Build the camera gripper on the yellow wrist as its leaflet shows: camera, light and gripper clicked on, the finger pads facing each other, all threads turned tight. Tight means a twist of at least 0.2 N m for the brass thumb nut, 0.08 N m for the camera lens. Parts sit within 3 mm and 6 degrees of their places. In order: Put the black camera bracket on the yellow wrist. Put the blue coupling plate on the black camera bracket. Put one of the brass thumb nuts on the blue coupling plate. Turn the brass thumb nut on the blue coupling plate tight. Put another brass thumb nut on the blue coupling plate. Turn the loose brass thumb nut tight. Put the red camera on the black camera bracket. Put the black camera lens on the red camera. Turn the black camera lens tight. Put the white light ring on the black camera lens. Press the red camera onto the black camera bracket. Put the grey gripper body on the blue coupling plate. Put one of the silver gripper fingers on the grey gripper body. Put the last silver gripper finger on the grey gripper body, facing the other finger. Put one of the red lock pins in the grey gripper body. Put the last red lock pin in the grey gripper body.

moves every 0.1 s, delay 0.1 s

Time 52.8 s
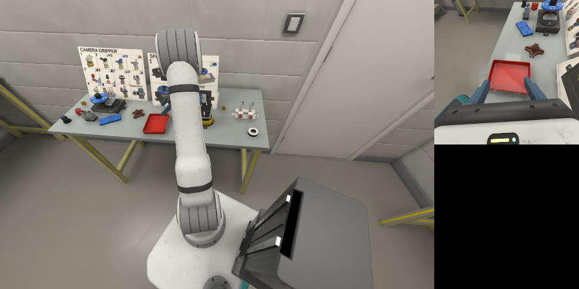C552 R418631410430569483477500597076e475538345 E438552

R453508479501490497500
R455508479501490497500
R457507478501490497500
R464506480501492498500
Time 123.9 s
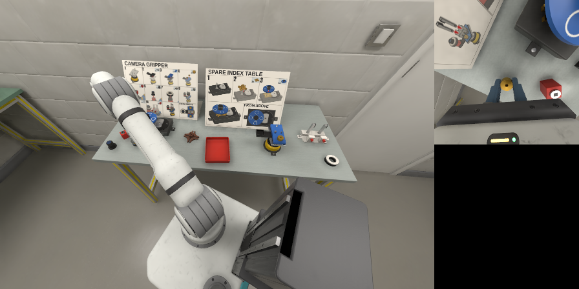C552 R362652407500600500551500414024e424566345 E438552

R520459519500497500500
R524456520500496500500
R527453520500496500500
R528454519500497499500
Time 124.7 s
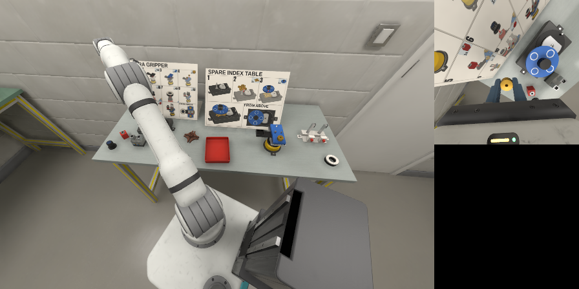C552 R382618422500600500559500419024e437557348 E438552

R545471517500495499500
R548474516500495499500
R550477515500494500500
R552478514500494500500
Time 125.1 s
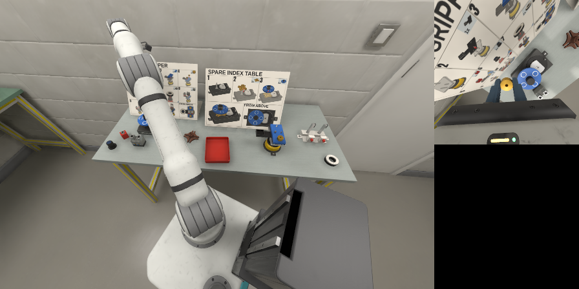C552 R401605429500600500565500424024e447552349 E438552

R553481512500494499500
R554483511500494499500
R554485509500494500500
R555486508500494500500
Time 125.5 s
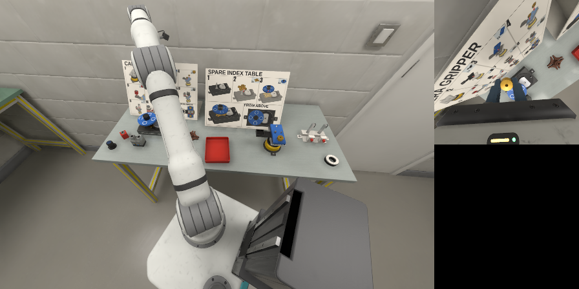C552 R422597435500600500572500430024e457548350 E438552

R555487505500494499500
R556488503500494499500
R556489501500494500500
R557489500500494500500
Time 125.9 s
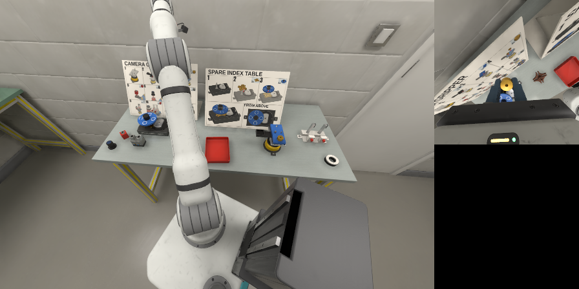C552 R442592438500600500577500436024e468543349 E438552

R556490498500494499500
R556491495500493499500
R556492492500493499500
R556493491500494500500
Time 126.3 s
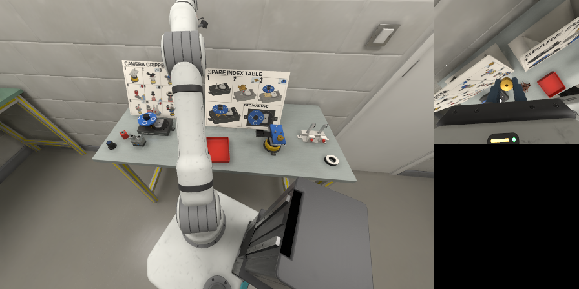C552 R468588437500600500583500444024e478539346 E438552

R556493489500494500500
R555493487500493499500
R554493484500493499500
R554495482499493499500
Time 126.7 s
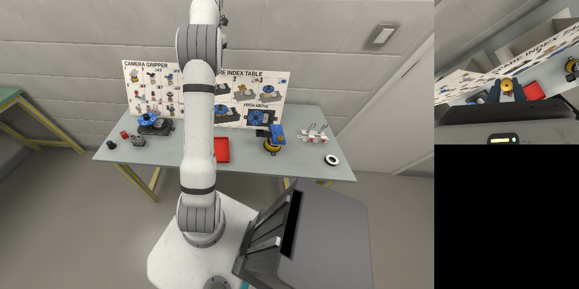C552 R492585433500600500588501453024e488535341 E438552

R554496480499493500500
R553497478500493500500
R551498475500493499500
R550501474500493499500
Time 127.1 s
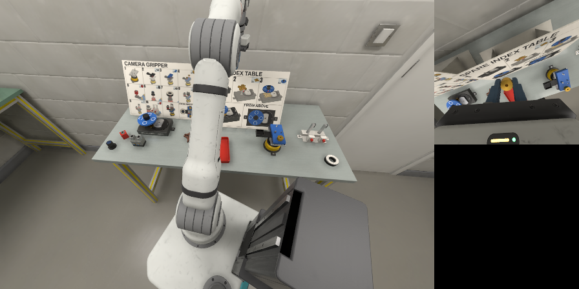C552 R514583425499600500593501462024e496532335 E438552

R549503473500493499500
R549506470499493500500
R547508468499493500500
R545513468500493499500
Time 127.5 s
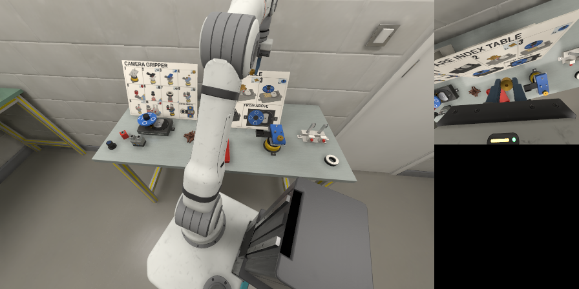C552 R532584416500600500596500471024e503528328 E438552

R541518467500493499500
R538524467500493499500
R533533470499494500500
R527539472499495500500
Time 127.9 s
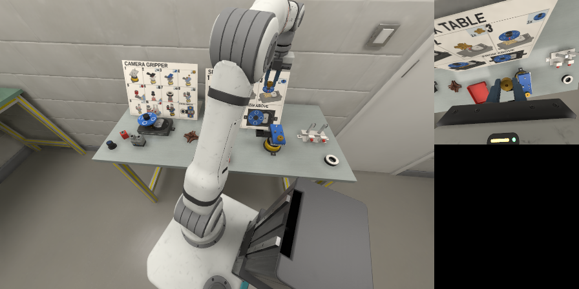C552 R551591403500600500598500481024e508526321 E438552

R522543472500496499500
R519544471500496499500
R516543471500496500500
R512541473500496500500
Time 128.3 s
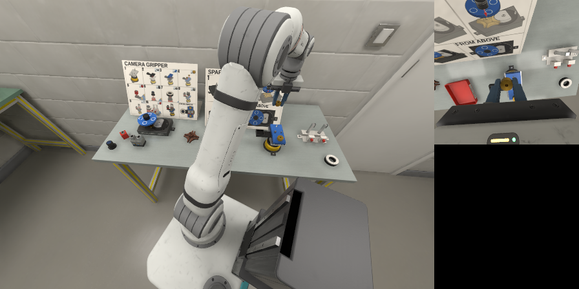C552 R562607391500600500599500488024e512525317 E438552

R507533482
R502523491
R501513498
hold
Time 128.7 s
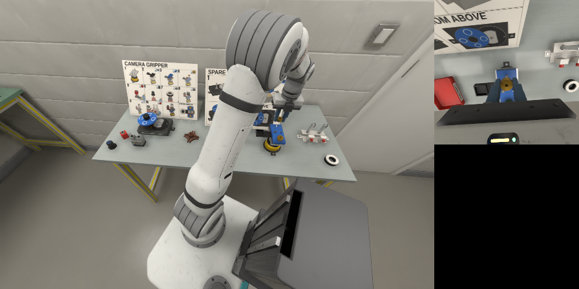C552 R566624382500600500600500492024e514526316 E438552

hold
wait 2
R500499500500499500500
hold
hold
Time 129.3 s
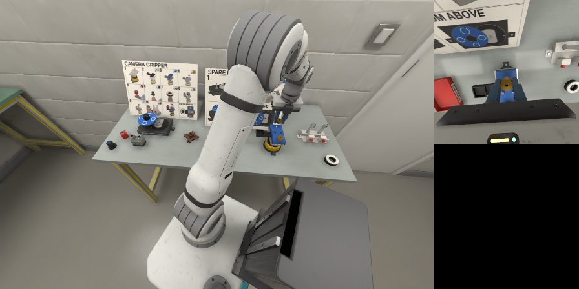C552 R567625382500600500600500493024e515526317 E438552

R499503500
R499506500
R500507500
R500507500500500501500
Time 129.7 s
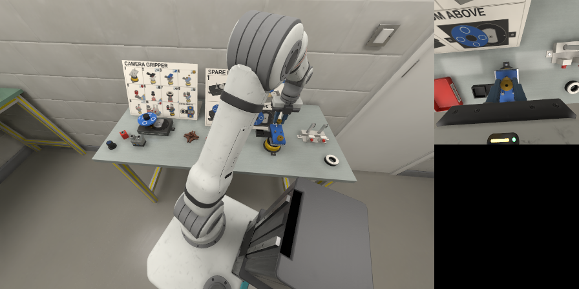C552 R566626382500600500600500493024e515526317 E438552

hold
hold
hold
hold
hold
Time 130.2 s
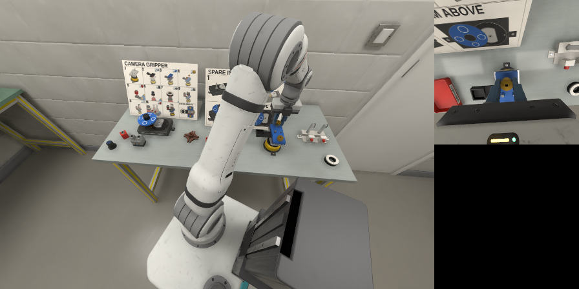C552 R566628382499600500600501493024e516527318 E438552

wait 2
R500501501
hold
R500503500
R500504500
R500506500
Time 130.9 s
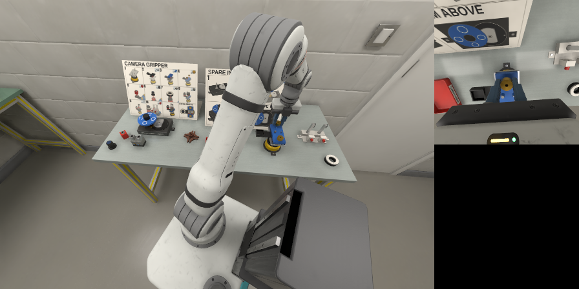C552 R566629382499600500600501493024e516527318 E438552

R500505500
R500503500
hold
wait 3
R500502500500522500500
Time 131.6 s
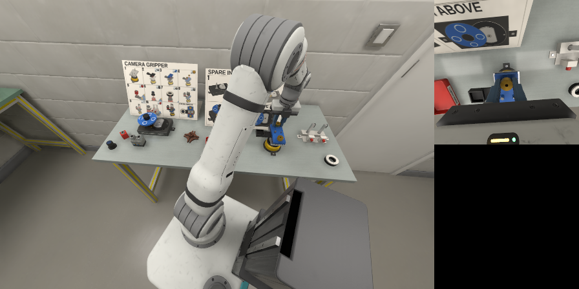C552 R567630382499600500600501493024e517528319 E438552

R500502500500544500500
R500502500500554500500
R499501500500555500500
R499501500500555500500
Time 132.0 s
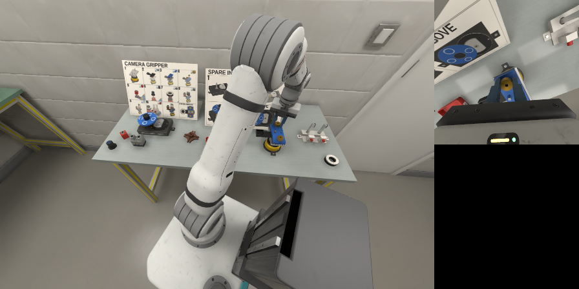C552 R567630382499600500585500447024e516528319 E438552

R499501500500555501500
R499501500500556501500
R499501500500556500500
R499501500500555500500
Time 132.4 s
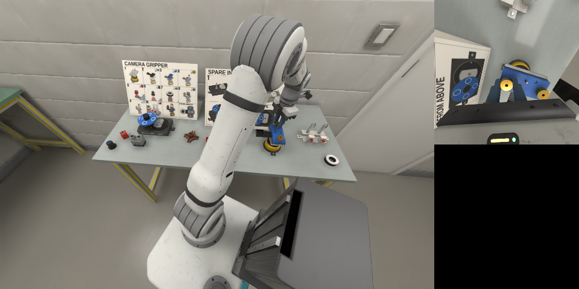C552 R567630382500600500522500402024e516528319 E438552

R499501500500555501500
R499501500500555501500
R499501500500555500500
R499501500500556500500
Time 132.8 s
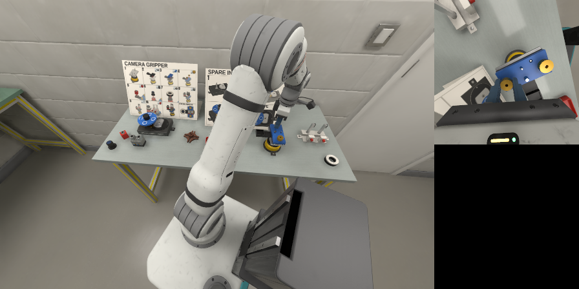C552 R567631382499600500447499415024e516528319 E438552

R499501501501556501500
R499501501501555500500
R499501501500555500500
R500501501500555500500
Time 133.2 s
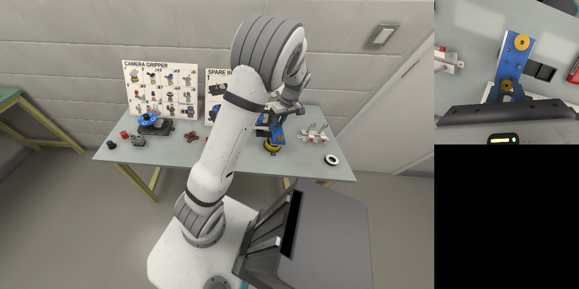C552 R567631382500600500402499478024e516528319 E438552

R500501501500552500500
R500501501500534500500
hold
hold
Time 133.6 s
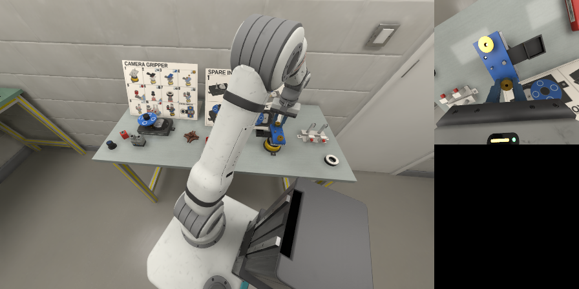C552 R567631382499600500409500541024e517528319 E438552

hold
R500501501500501500510
R500501501500501500508
hold
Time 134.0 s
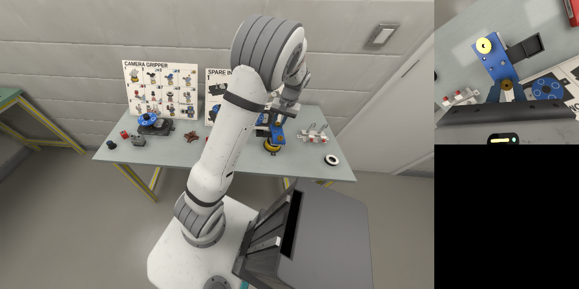C552 R567631382499600499411500546029e517528319 E438552

hold
hold
R499500499
R499500499501487499500
R500500500500465499500
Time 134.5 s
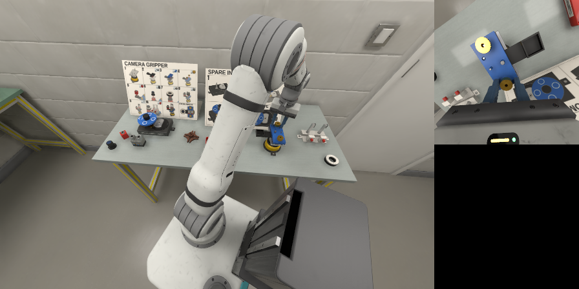C552 R567631382499600499411500546032e516528319 E438552

R500499500500449500500
R500500500499443500500
R500500500500442500500
R500500500500442500500
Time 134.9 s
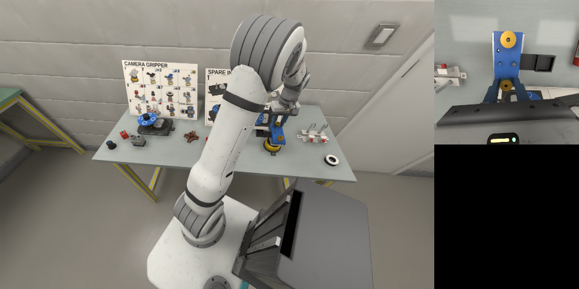C552 R566631382500600500401500485032e516528319 E438552

R501500500500443500500
R500499500500443500500
R500499500499442499500
R500500500499442499500
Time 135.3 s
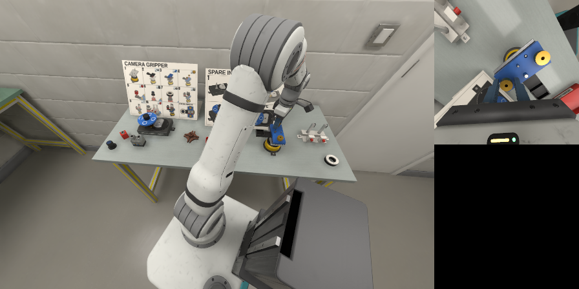C552 R566631382500600500445500417032e516528319 E438552

R500500500500442500500
R500500500500442500500
R500500500499442500500
R499500500499442500500
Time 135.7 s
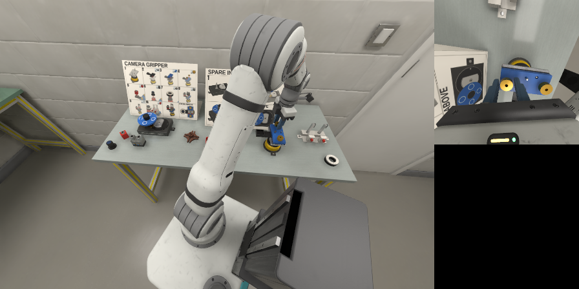C552 R566631382500600500515500401032e516528318 E438552

R500500500499443500500
R500500500500443500500
R500500500500442500500
R500500500500442499500
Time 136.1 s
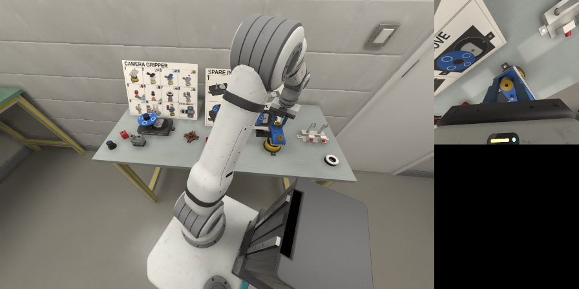C552 R566631382500600500583500444032e516528319 E438552

R500500500500442499500
R500499500499442500500
R500500500499442500500
R500500500500443500500
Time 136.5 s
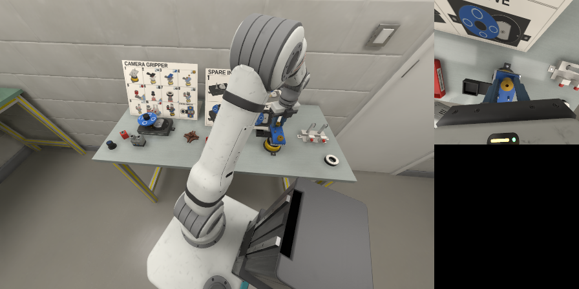C552 R566631382500600500594500534032e516528319 E438552

R499500500500443499500
R500499500500442499500
R500500500500442500500
R500500500499442500500
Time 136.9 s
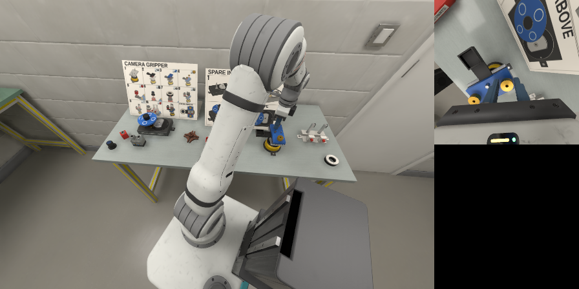C552 R566631382500600500538500592032e516528318 E438552

R500500500499442499500
R500500501500442499500
R500500500500455500500
R500500500500477500500
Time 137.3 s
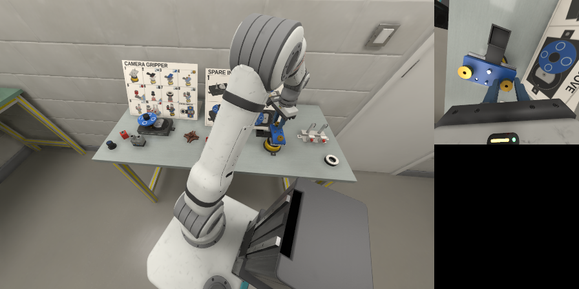C552 R566631382500600500457500590032e516528319 E438552

hold
hold
R500500500500501500486
hold
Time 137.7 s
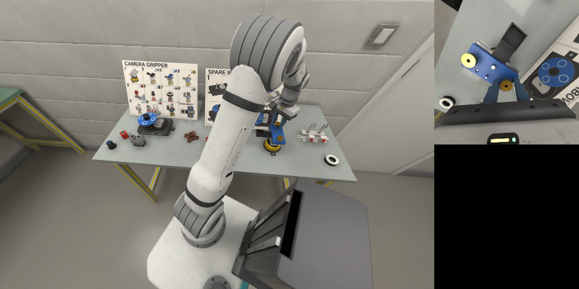C552 R566631382500600500440500580032e516528319 E438552

hold
hold
hold
hold
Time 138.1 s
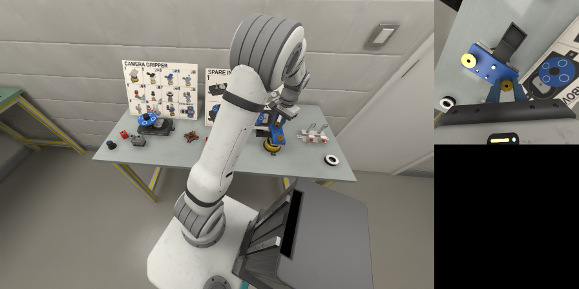C552 R566631382500600500440500580025e516528319 E438552

R500499500500512500492
R500499500500534501500
R500499500500551501500
R500499500501557500500
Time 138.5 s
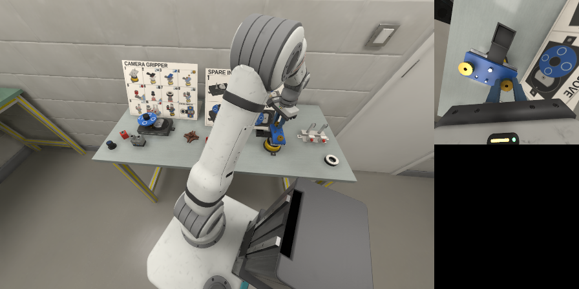C552 R566631382500600500468500595025e516528319 E438552

R500499500501558500500
R500499500501558500500
R500499500501558500500
R500499500501557500500
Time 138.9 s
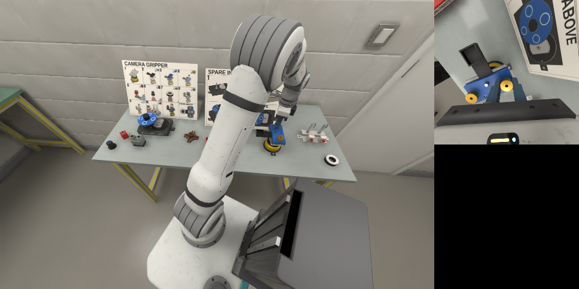C552 R566631382500600500539500592025e516528319 E438552

R500499500501557500500
R500499500501558500500
R500499500501558500500
R499499500501558500500
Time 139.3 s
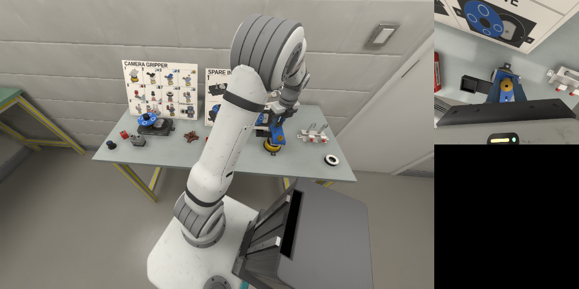C552 R566631382500600500597500523025e516528319 E438552

R499499500501558500500
R499499500501558500500
R499499500501558500500
R499499500501557500500
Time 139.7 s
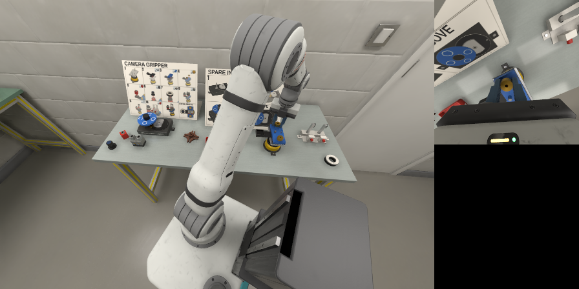C552 R566631382500600500583500444025e516528319 E438552

R499499500501557500500
R499499500501558501500
R499499500501558501500
R499499500501558501500
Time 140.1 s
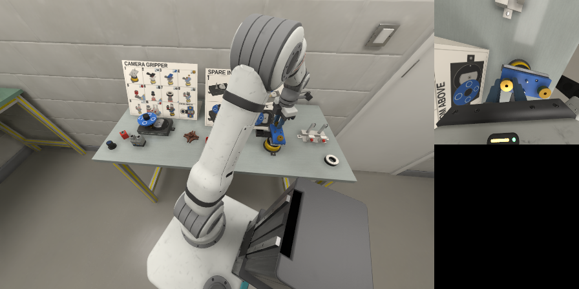C552 R567631382500600500514500401025e516528319 E438552

R499499500501558500500
R499499500501558500500
R499499500501557500500
R499499500501557500500
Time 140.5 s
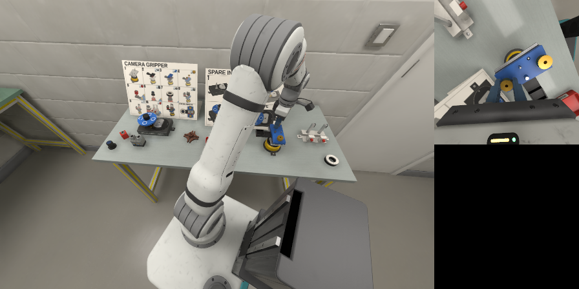C552 R567631382500600499436499423025e516528319 E438552

R499499500501558500500
R499499500501558500500
R499499500501558500500
R499499500501558500500
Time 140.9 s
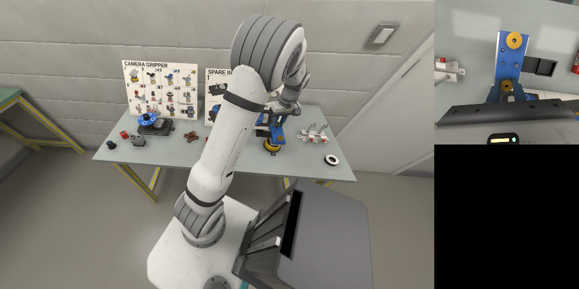C552 R566631382500600499400500495025e516528319 E438552

R499499500501545500500
R500499500501523499500
hold
R500499500500501500500
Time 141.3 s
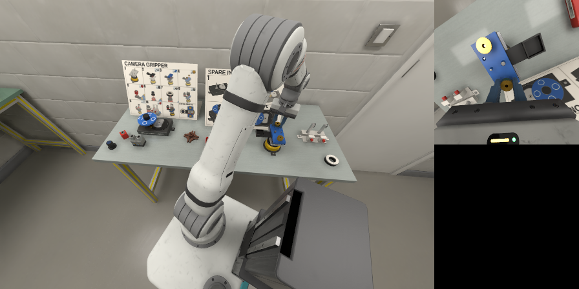C552 R566631382500600500411500545025e516528319 E438552

hold
hold
R500499500500500500510
R500499500500500500507
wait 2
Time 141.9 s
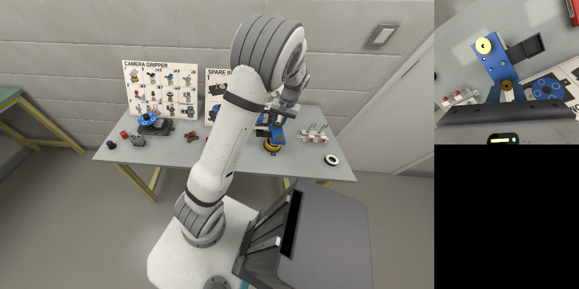C552 R566631382500600500411500545025e516528319 E438552

hold
hold
R499500500500487500500
R499500500500465500500
R500499500500449500500
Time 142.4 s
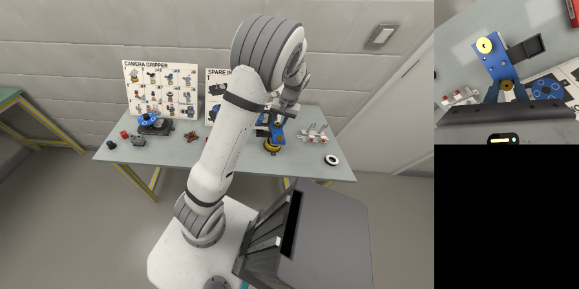C552 R566631382500600500408500539032e516528319 E438552

R500499500500444499500
R500500500500443499500
R500500500499442500500
R500500500499442500500
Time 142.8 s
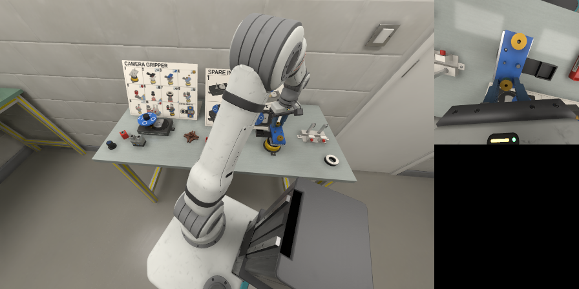C552 R566631382500600500407501464032e516527318 E438552

R500500500499442500500
R500500500500442500500
R500500500500442500500
R500500500500443500500
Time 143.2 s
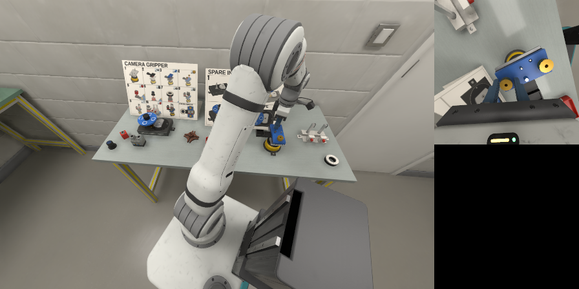C552 R566631382500600500464500407032e516528319 E438552

R500499500499443499500
R500500500499442499500
R500500500500442500500
R500500500500442500500
